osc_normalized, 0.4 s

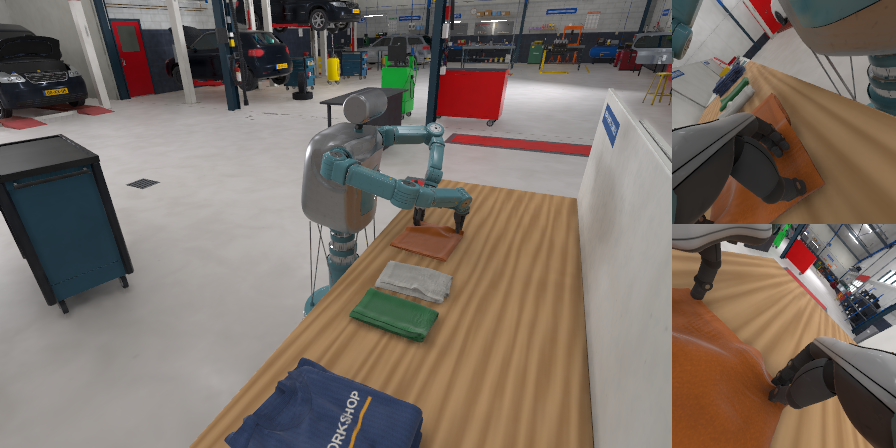R 545 60 826, 0 0 -100, 11 99 0, 1, tips 16 36 126, 22 52 126, 9 53 125. L 364 79 823, 0 0 -100, 11 99 0, 48, tips 15 -15 124, 21 -79 125, 4 -77 125. Base. Camera 704 -1514 1623, -39 80 -45, 90 43 -3

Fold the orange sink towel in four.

[0.000, 0.000, 0.000, 0.000, 0.000, 0.000, 1.00, 0.000, 0.000, 0.000, 0.000, 0.000, 0.000, 0.000, 0.000, 0.000, 0.000, 0.000, -0.015, 0.000, 0.000, 0.000, 0.02, 0.000, 0.000, 0.000, -0.003, 0.010, 0.000, 0.000, 0.000, 0.000, 0.000, 0.000, 0.000]
